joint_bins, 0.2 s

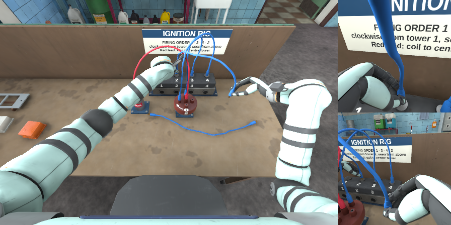R joints 16 22 19 121 87 -102 68, 465 -251 195, 11 73 -68, 99 -15 0, 7, tips 13 28 104, 19 49 107, 4 48 104. L joints 59 9 -37 67 27 -71 120, 661 -34 134, 33 -58 -74, -84 -53 4, 7, tips 12 -29 105, 19 -49 106, 4 -48 106. Torso joints 273. Base. Head 0 52. Camera 115 -1 587, 54 0 -84, 0 -100 0

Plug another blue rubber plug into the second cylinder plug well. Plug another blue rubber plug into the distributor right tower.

128 128 128 128 128 128 128 0 128 128 128 128 128 128 128 128 128 128 128 128 127 127 129 128 0 128 126 127 128 128 128 128 128 128 128 128 128 128 128 128
